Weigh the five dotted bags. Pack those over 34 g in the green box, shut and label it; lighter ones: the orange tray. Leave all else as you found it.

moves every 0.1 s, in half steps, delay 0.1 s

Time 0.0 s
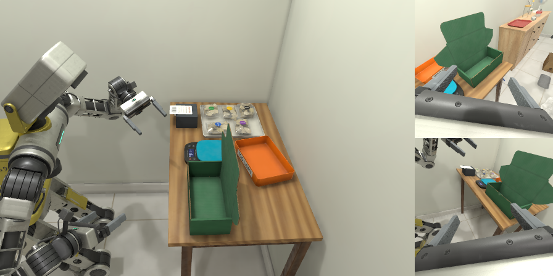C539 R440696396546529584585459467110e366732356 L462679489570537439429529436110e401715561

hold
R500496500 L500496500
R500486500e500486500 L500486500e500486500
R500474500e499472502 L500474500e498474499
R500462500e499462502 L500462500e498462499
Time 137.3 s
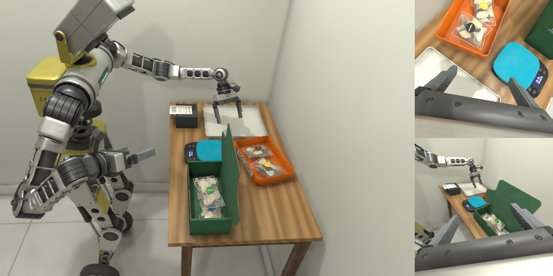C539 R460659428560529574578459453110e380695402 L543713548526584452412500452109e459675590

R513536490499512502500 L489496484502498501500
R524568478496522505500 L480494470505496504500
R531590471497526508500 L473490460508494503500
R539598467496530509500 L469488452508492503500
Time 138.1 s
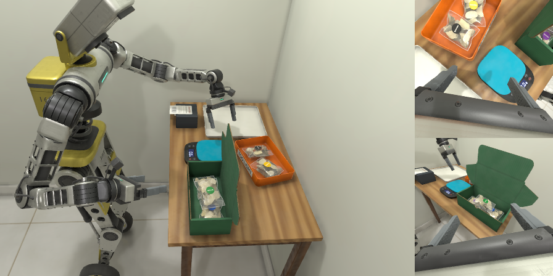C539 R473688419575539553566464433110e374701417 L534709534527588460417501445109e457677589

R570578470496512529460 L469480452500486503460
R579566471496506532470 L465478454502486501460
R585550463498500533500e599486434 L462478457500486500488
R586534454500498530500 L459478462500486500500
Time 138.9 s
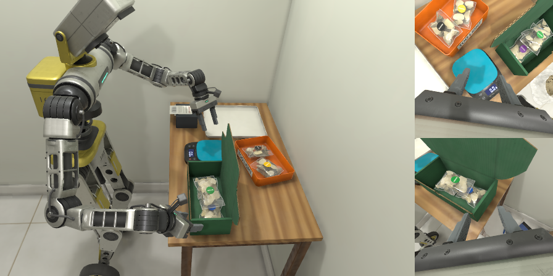C539 R506710401556567549572490431060e410694396 L517700516534588467430501429059e457681584

R575476456507494508500e604448490 L501498468500494500500
R568480478505496506500e594454505 L509502477
R552486501502496504500 L512506484
R535492513 L512506487500500500500
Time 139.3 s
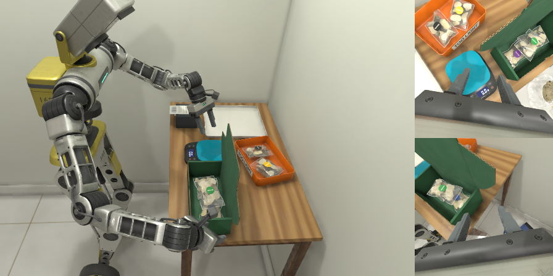C539 R522706391549568555575499434060e432682392 L517699509535588469434500425059e459681579

R517498510 L508504493
L502500497
R500498500
hold
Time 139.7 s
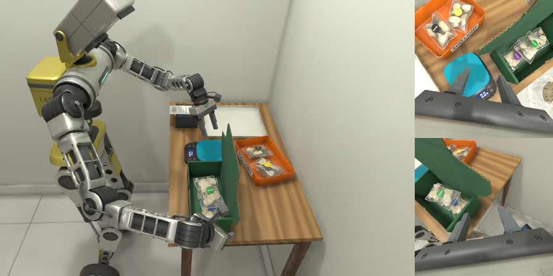C539 R527705393548569555576500435060e437680394 L518700507535588469434500425059e460681577

R505500504 L504502498
R520500520 L517508483500498500500
R536500539502498501500 L534516468
R543500547 L543520459500498500500
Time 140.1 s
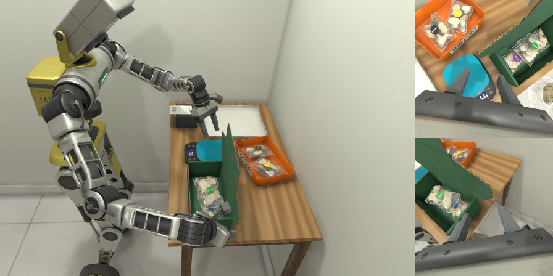C539 R530705396548568555576500435060e438680395 L521701504536588470435500424059e461681575

R540500547 L543520459
R531500545 L536516462
R521500538 L527514467
R509500519498506499500 L510508483498494499500
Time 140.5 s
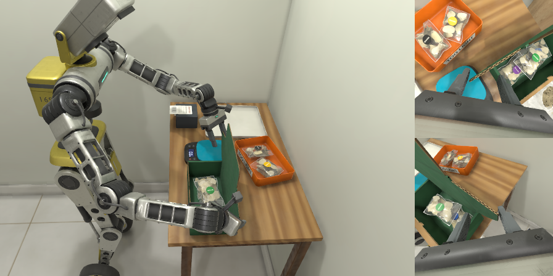C539 R538705406547568556576500435060e445679399 L529705496535589470435500424059e465679566

R497500500498512499481 L497502498498488499481
R485500494500516500500e471526499 L483500503500484500500
R477498501503516500486 L476500495500482500486
R475500504501518498500 L474500491500482500500
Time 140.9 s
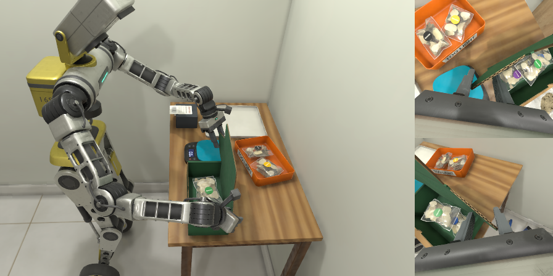C539 R536705406552569551570500428033e442683400 L528706495538588473443500418031e465679564

R475500507500518500492 L474500488500482500492
R476500512500518500500 L475498484498482499500
R478500513501518498493 L477498481498482499493
R478502516501518498500 L478500476500482497500e504496488
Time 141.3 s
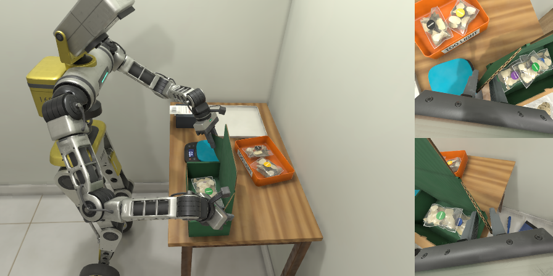C539 R531705408559568543559499419018e432688399 L523706493542588479455500411017e463682562

R480502517501518498495 L481500476500482497495e512484491
R483502517501518498500 L485500479500482497500e511486488
R486502515500520497487 L489500482500480497487e507490483
R489504514500524497500 L492500484501474498500e509488477
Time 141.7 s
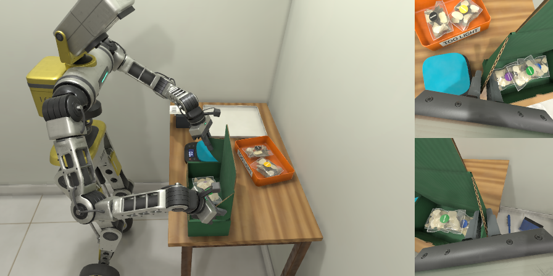C539 R527705411566567535547499412003e425693400 L519706488547587484467500406003e465680560

R493504510501532498500 L496500489501468498500e513482475
R494504511501534498500 L497502488498466499500e513480472
R496504512501534498500 L498502486498464499500e513476470
R498504513501534498500 L498500486498464499500e513474465
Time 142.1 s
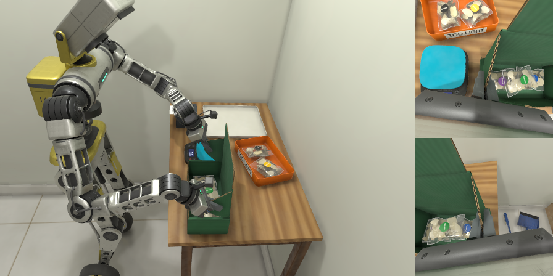C539 R525705414573565519525499403002e420698405 L518706485551586496491500400002e467677554

R498504513501532498500 L500500487498468499500e511478466
R497504508501520498500 L500500493500480500500e507486478
L500500497
R500502500
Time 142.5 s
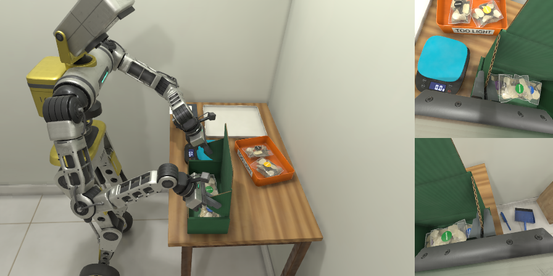C539 R525705416576564505506500400002e419703412 L518706483552585505510500401002e469673548

hold
R500504500501502498500 L498500499500500500500
R498506503502512491500 L495504496500498493500e502496501
R492510507503520482500 L491508496500494483500e505490506
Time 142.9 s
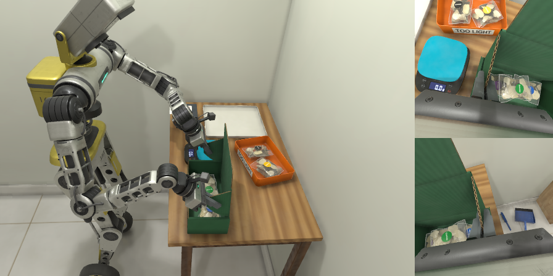C539 R525705416577563504505500400002e418703412 L518707483553585505510500401002e469673548

R486512505505516474500 L490512497501494476500e506490509
R484516501504506468500 L487516498500496470500e504494508
R486516499502500467500 L486518499502500467500e504492505
R486518499501498466500 L487518498502502467500e511476498
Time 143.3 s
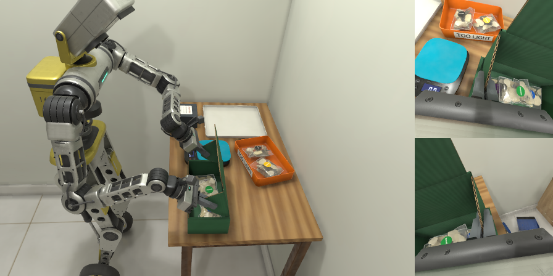C539 R522708417589546498496503400002e408708420 L516710482569572508513498401002e470671550

R486518499501496466500e442504512 L488520499504504468500e518456489
R487518498498494469500e454500505 L490518500504506471500e520448480
R492512497499496482500e473496500 L493510502503504482500e512464484
R497506498499498494500e490498497 Le503486492
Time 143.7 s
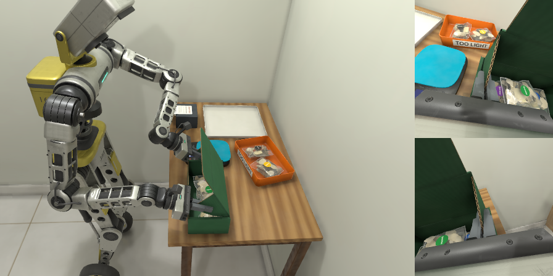C539 R519711417597524500500503400002e395709423 L513714483584554506509497400002e473663548

L500500500500500500500
hold
hold
L500500500500500500518
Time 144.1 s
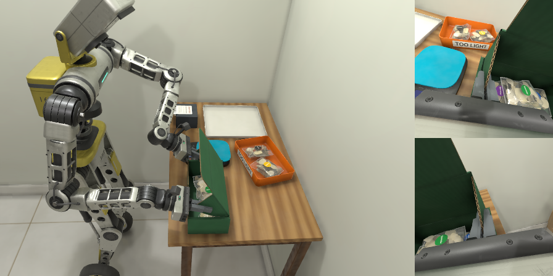C539 R519711417597523501500503400002e394708422 L513714483585553506509498400002e474661547

hold
hold
hold
L494498501
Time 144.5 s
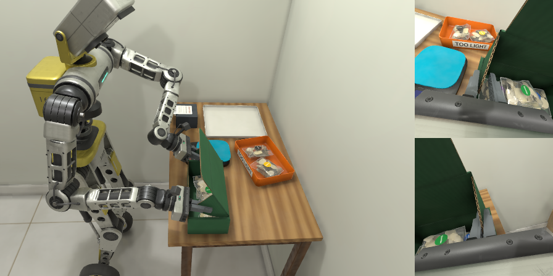C539 R519711417597523501500503400002e394708422 L513714483585553506509497400020e474662547

L472482504e507476498
L447464508e515446494
L434450518500504503500e518424499
L438444524502510507500e516408505
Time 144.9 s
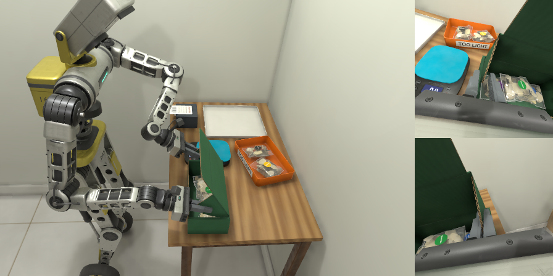C539 R519711417597523501500503400002e394708422 L505709484585553505508497400020e475656546

R500500500501500498500 L464442505505518514500e512406511
Re500500500 L488444479507524518500e505424516
L503446465507530518500e502444521
L507452463507532518500e499454522
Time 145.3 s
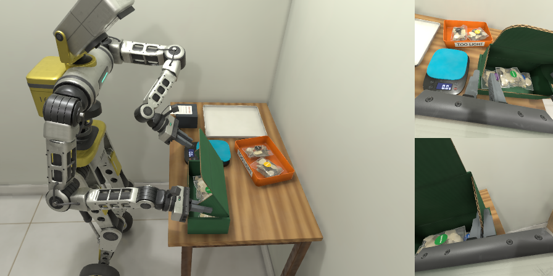C539 R519711417597523501500503400002e394708422 L499696483579561495493501400020e478638549

R499504502500498493500 L509458472505532516500
R497506500498496486500 L508464479505534514500
R496506499498494486500 L507470490502534511500
R495506496497496488500e489484477 L503478500500534510500
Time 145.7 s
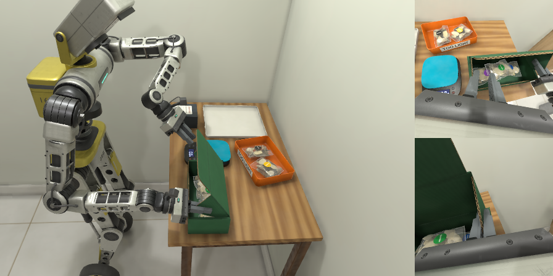C539 R519712417599517503502502400002e393708420 L500687477568570479468503405020e478629555

R497506498499498492500 L502482507500536507500e495498564
L502486514498536506540e491502566
L501488516498536506540
L501486516500536507540
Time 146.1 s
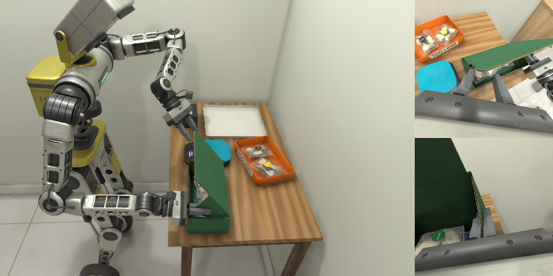C539 R518713416599512504504500400002e391706416 L501684479556574462444500417056e476627569

L499486512502536507540
L501484506504536505529
L502482497505536504500
L507478488506536502500
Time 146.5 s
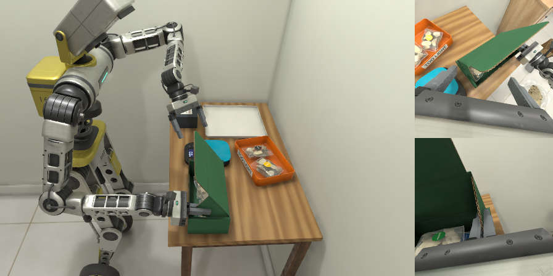C539 R518713416599512504504500400002e391706416 L501680481540577450424498435110e473625579

L515476479504536501500
L526476475501536498500
L536476475498536496500
L543478475495536496500
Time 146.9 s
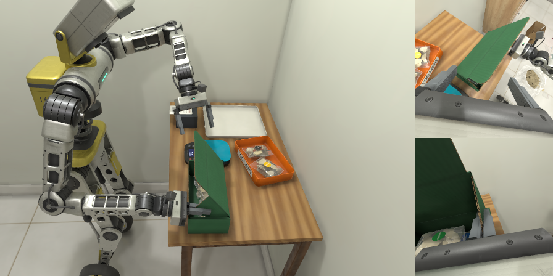C539 R518713416599512504504500400002e391706416 L505675477526578442409499458110e473623578

L546480475492536497500
L549484474490536497500
L544498471490532497500
L538514469491528496500
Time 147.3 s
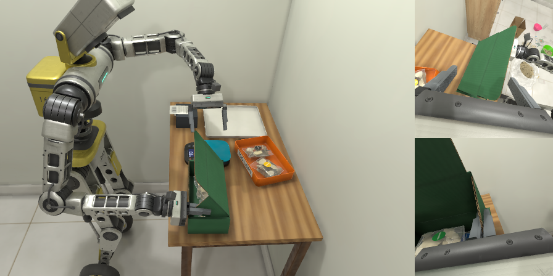C539 R518713416599512504504500400002e391706416 L516671471510573433401499484110e476631573

L526526472495518496500
L510532480498508499500
L487532488
L468532496
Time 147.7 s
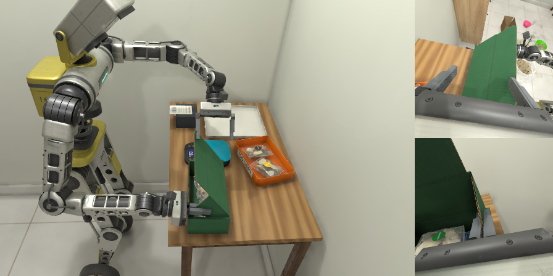C539 R518713416599513504504500400002e391706416 L520677466503571430400500495110e478639564

L463538500500500500500
L466546499500500503500
L476552499501500506500
L486558499500502510500
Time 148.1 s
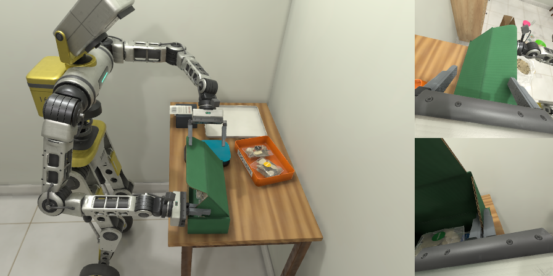C539 R518713416599511504504500400002e391705416 L512684465503570429400498494109e477642568

L494560501499502514500
L502560501501500518500
L512560501503500520500
L516558502502500521500
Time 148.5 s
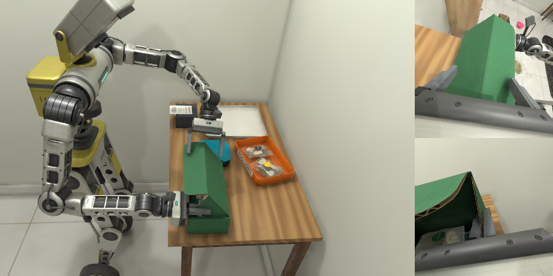C539 R518713416599512504504500400002e391705416 L512696465493569428401485495110e477650566

L520550503499500524500
L523538502501500523500
L516522502500500513500
L507510500
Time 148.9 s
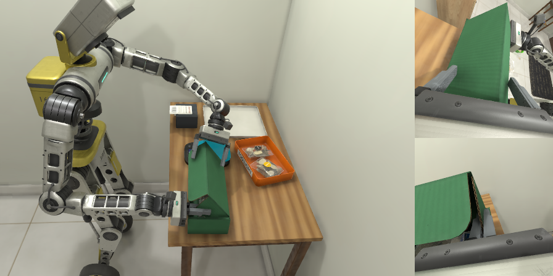C539 R518713416599513504504500400002e391706417 L515704465480567428406467496110e476657556

L503506502501498498500
L503504502501498498486
hold
hold
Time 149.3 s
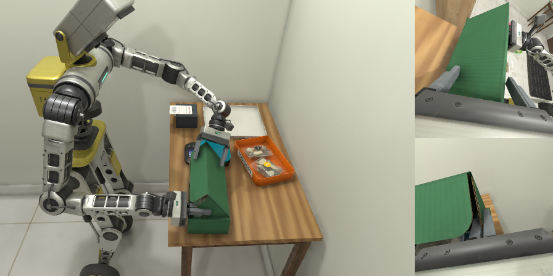C539 R518713416599513504504500400002e392706417 L516704465480566428406467495097e475658555

hold
hold
hold
hold
R499500502501500498518
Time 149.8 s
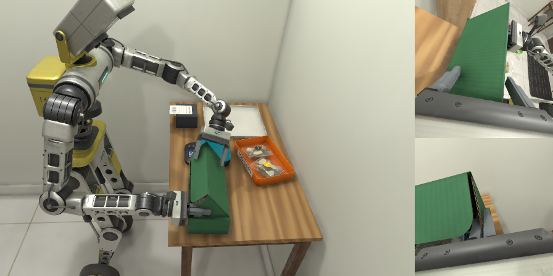C539 R518713416599513504504500400002e392706417 L516704465480566428406467495097e475658555

hold
R500500500
hold
R488498499
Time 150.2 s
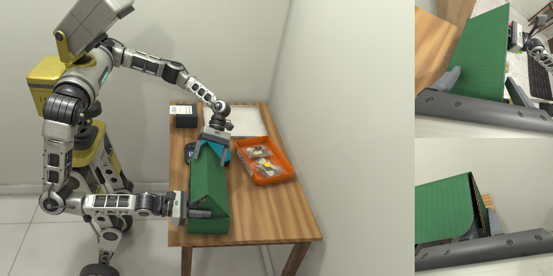C539 R518713416599512504504500400020e391706417 L516704465480566428406467495096e475658555

R468494499
R447492498
R428490496
R422488487 L503504500501502498495
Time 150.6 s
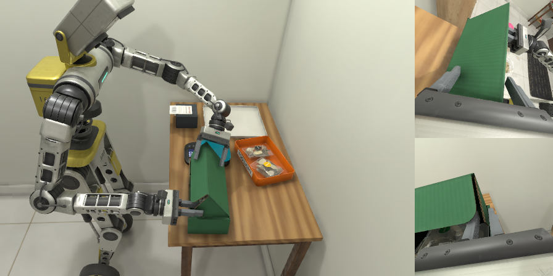C539 R509711416599512504504500400020e385704417 L516704465480566428406467495096e475658555

R427484474 L505504496501504498500
R442476457 L505504496502504501495
R458464442
R473458443 L501506498501502496495
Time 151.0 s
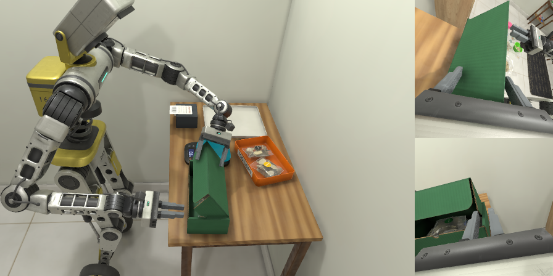C539 R495707409599512504504500400020e369695410 L517704465479566428406467497089e475658553

R486462455 L496512499501500488500
R494472471 L490516500502500484495
R500488487500500500500 L490518500501500481500
L490518500501500481495
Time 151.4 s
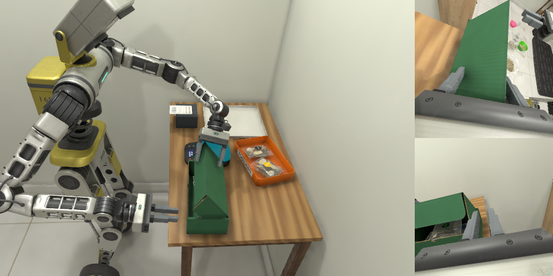C539 R491699400599512504504500400020e365684399 L515706465485568429403476498080e475658556

R501502498 L492518501501500481500
L493516500502502487495
hold
L496508499502502501495
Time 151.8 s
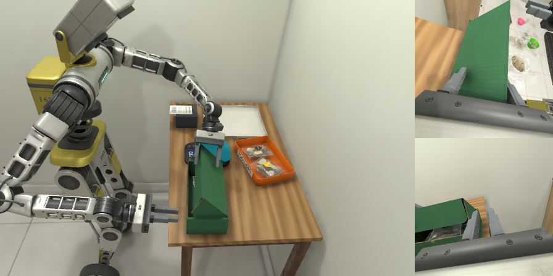C539 R492699400599512504504500400020e366684399 L514708465494570429401488497072e475658561

hold
L496508499500500503497
hold
hold
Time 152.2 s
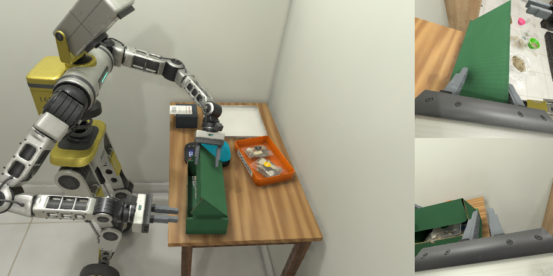C539 R492700400599512504504500400020e365684399 L514708465494570429401489497067e475658561

hold
hold
hold
L487512500502500494500
L478518499502500487500e501490518
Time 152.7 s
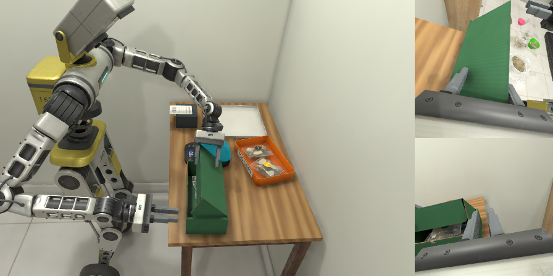C539 R492700400599512504504500400020e365684399 L514708465494570429401489497067e475658561

L478520499503500482500
L480524500503500480500
L480526500503500480500
L480526500502500484508
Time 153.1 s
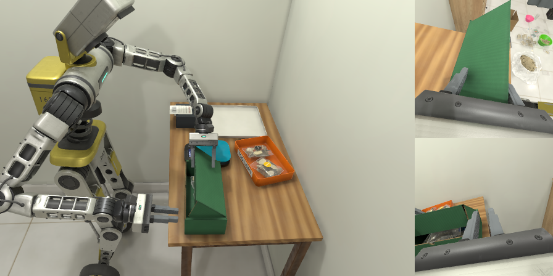C539 R492700400599512504504501400020e365684399 L511710464505570429400504496067e475655566

L477524501502502497500
L480520500501502508513
L474520501503500520500
L479516502503500527508
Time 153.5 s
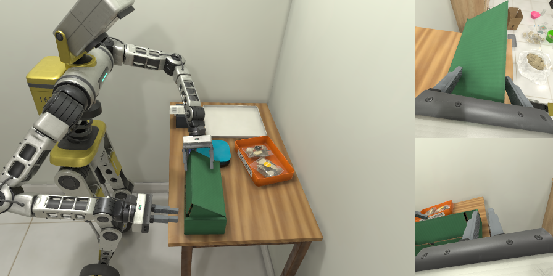C539 R492700400599512504504500400020e365684399 L507713464510569429401510496091e475655567

L484516501502502531500
L490518500501502533500
L491524498501500528500
L494526501501500523500
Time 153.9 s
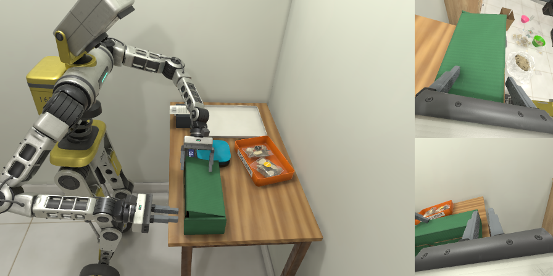C539 R492700400599512504504500400020e365684399 L505715464497570429400492497099e474659566

L494520501501500516500
hold
hold
hold
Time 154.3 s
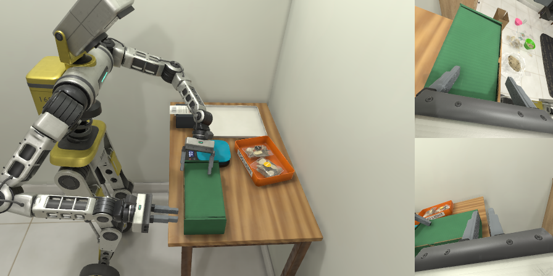C539 R491699400599512504504500400020e365684399 L504717464491569428401483496098e474662564

R508500503500498503500 L498476503
R514500505500496507500 L499440504501500506500
R516498505498496509500 L498428509492492507500
R516498505500494510500 L492448521486482509500
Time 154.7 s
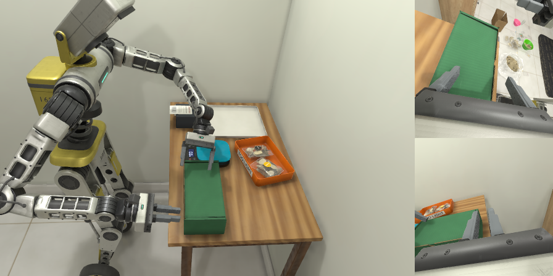C539 R493700401599515506506500400020e367684398 L504709464490568428402481496099e475659565

R520498507500494510500 L490474530480476510500
R521500508499494512500 L491494533476474512500
R520500510499494512500 L489506534476474512500
R520498510499494512500e528492476 L491508536474474511500
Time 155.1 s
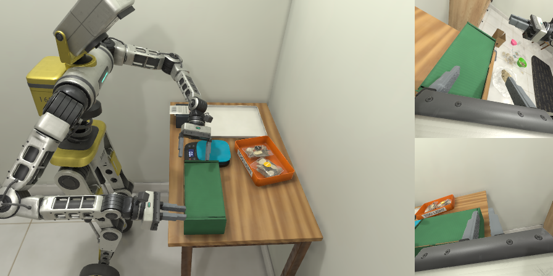C539 R498699402597523510510501401020e372685395 L502704471499556417406471482099e471659578

R520498510499494512500e529488474 L489510534473474510500
R518500509497492510500e528490479 L490512537473474510500
R518500509497492510500e530492480 L490510537474474508500
R518498509499494512500e530492480 L489512539474474508500
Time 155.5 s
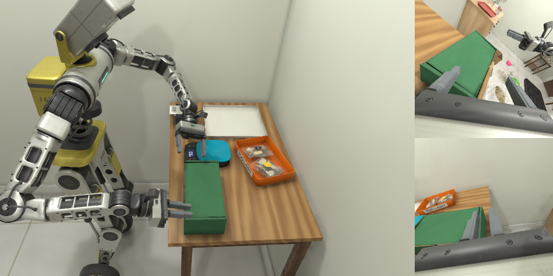C539 R502699404594531515515500401020e378683391 L500707479513539409414460470099e462668591

R520498510499494512500e531490481 L489510542474474508500
R519498511497494510500e531486481 L488510543477472508500
R516500512497494510500e531486481 L487510545478472506500
R516500512497494510503 L488508546478470506495
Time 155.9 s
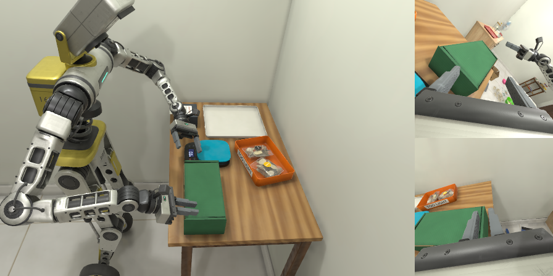C539 R506699407590539518520500402020e385681386 L497709488531523408423448462099e448679600

R516498512499494512500 L486506549480468507500
R516498512498494513500 L485506551481468509495
R515500514496494512500 L486506552484468508500
R514500515497494510500 L485506554484466508495
